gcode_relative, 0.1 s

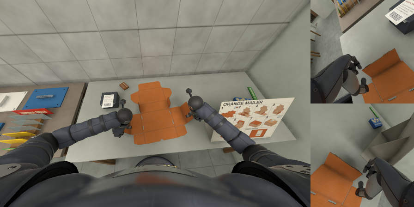R 434 -246 91, -5 26 -96, 19 -94 -27, 17, tips 17 24 106, 17 70 108, 6 43 74, -10 40 66, -22 39 60. L 345 190 91, 6 -27 -96, 19 -94 27, 17, tips 17 -24 107, 17 -70 108, 6 -44 74, -10 -40 66, -21 -39 60. Base. Head 0 58. Camera 118 0 766, 53 0 -85, 0 -100 0

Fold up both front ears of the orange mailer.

T1 G91 G1 X-14.1 Y7.3 Z-10.3 A-1.4 B-0.4 C0.0 S17.4
T2 G91 G1 X-10.7 Y-13.2 Z-9.5 A1.3 B0.6 C0.0 S17.5
